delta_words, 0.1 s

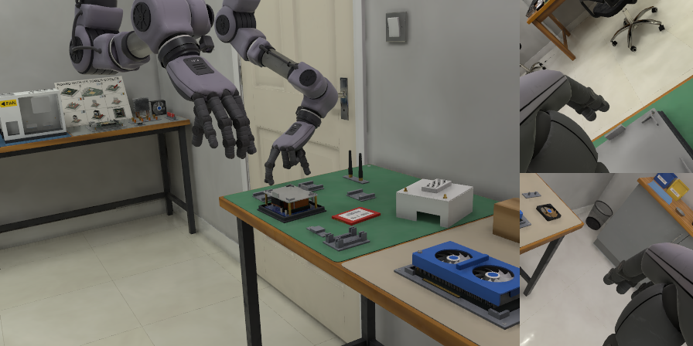R -73 172 825, 0 100 0, 69 0 -73, 96, tips 15 -12 123, 26 105 124, 5 106 125, -16 106 122, -40 102 103. L 49 377 1355, 1 100 -2, 86 0 52, 96, tips 15 11 123, 26 -105 124, 5 -106 125, -11 -40 62, -27 -38 55. Base. Camera 475, -2 26 96, 100 7 0

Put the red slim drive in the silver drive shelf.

Rt500500500 L up 2 tipaway 0t500501500i500500500m500500500r500500504l500501504 B500500500
